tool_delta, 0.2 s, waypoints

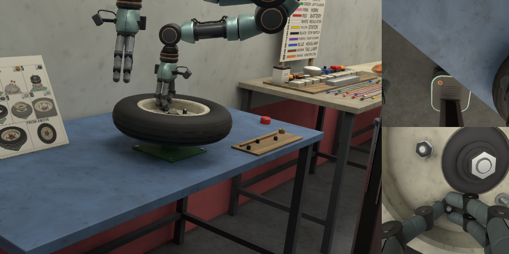R -49 391 1629, 0 100 0, -40 0 -91, 1, tips 0 -9 144, 12 8 145, -12 9 145. L -139 213 1212, 0 100 0, -1 0 100, 126, tips 0 75 145, 12 -74 147, -12 -74 147. Base. Camera 528, 2 27 96, 100 -9 0

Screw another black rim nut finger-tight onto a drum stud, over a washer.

R501500500500500559499t500507497i500495498m500494498 L500500500 B500500500
